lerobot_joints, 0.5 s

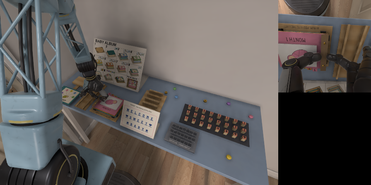R joints -13 34 12 127 -18 21 -44, 524 203 845, 0 0 -100, 9 100 0, 12, tips 0 -21 158, 30 119 161, 0 15 160, -30 121 160. Torso joints 506. Base. Camera 51 -281 1540, 63 26 -73, 34 -94 -4
{"j1.pos": -13.0, "j2.pos": 33.7, "j3.pos": 12.2, "j4.pos": 127.0, "j5.pos": -18.3, "j6.pos": 21.0, "j7.pos": -44.2, "grip.pos": 8, "thumb_x.pos": 0.0, "thumb_y.pos": -20.7, "thumb_z.pos": 158.1, "index_x.pos": 30.3, "index_y.pos": 119.1, "index_z.pos": 161.5, "middle_x.pos": 0.0, "middle_y.pos": 15.0, "middle_z.pos": 160.4, "ring_x.pos": -30.3, "ring_y.pos": 121.4, "ring_z.pos": 160.0, "t1.pos": 506.0, "forward.pos": 0.0, "left.pos": 0.0, "turn_left.pos": 0.0}

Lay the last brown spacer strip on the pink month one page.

{"j1.pos": -13.2, "j2.pos": 34.1, "j3.pos": 11.9, "j4.pos": 127.0, "j5.pos": -18.5, "j6.pos": 20.5, "j7.pos": -44.0, "grip.pos": 6, "thumb_x.pos": 0.0, "thumb_y.pos": -19.4, "thumb_z.pos": 157.2, "index_x.pos": 30.3, "index_y.pos": 121.3, "index_z.pos": 159.9, "middle_x.pos": 0.0, "middle_y.pos": 13.6, "middle_z.pos": 160.0, "ring_x.pos": -30.3, "ring_y.pos": 121.8, "ring_z.pos": 159.8, "t1.pos": 506.0, "forward.pos": -0.2, "left.pos": 0.0, "turn_left.pos": 0.0}
